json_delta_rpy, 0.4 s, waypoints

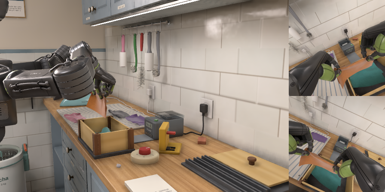R 425 -189 207, 2 29 -96, 99 -15 -2, 0, tips 15 40 123, 18 53 124, 7 45 63, -10 43 56, -22 42 51. L 446 -74 208, 4 -31 -95, -98 15 -9, 0, tips 17 -40 123, 18 -54 124, 7 -45 63, -10 -43 56, -22 -42 51. Base. Camera -85 -1236 406, 56 81 -17, 82 -57 -1

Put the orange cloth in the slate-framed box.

{"right": {"position": {"x": -25.0, "y": -45.8, "z": -11.3}, "rotation": {"roll": 0.1, "pitch": 0.7, "yaw": 0.0}, "thumb": {"thumb_x": 1.5, "thumb_y": 12.1, "thumb_z": -4.7}, "index": {"index_x": 1.3, "index_y": -12.0, "index_z": -5.1}, "middle": {"middle_x": 0.0, "middle_y": -0.3, "middle_z": 0.6}, "ring": {"ring_x": -0.5, "ring_y": -0.4, "ring_z": 0.1}, "little": {"little_x": 0.6, "little_y": -0.7, "little_z": 0.3}}, "left": {"position": {"x": -22.3, "y": -45.8, "z": -11.4}, "rotation": {"roll": -0.3, "pitch": -1.3, "yaw": 0.1}, "thumb": {"thumb_x": -0.2, "thumb_y": -13.1, "thumb_z": -5.1}, "index": {"index_x": 1.2, "index_y": 12.4, "index_z": -5.6}, "middle": {"middle_x": -0.1, "middle_y": 0.3, "middle_z": 0.6}, "ring": {"ring_x": -0.1, "ring_y": -0.3, "ring_z": -0.1}, "little": {"little_x": 0.7, "little_y": 0.9, "little_z": 0.7}}, "base": {"forward": -0.1, "left": 0.0, "turn_left": 0.0}}
